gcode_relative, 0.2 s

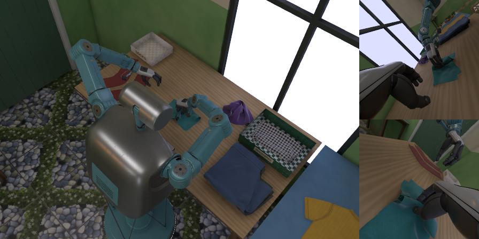R 500 125 26, 0 1 -100, 1 100 1, 0, tips 16 44 122, 21 58 125, 4 58 124. L 480 335 122, 20 -27 -94, -56 76 -34, 40, tips 15 -19 124, 21 -74 126, 4 -74 125. Base. Camera -347 -609 1538, 43 38 -82, 69 -72 3

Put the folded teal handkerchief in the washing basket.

T1 G91 G1 X0.1 Y-0.7 Z21.1
T2 G91 G1 X0.0 Y0.0 Z0.0 A0.0 B0.0 C0.0 S40.1
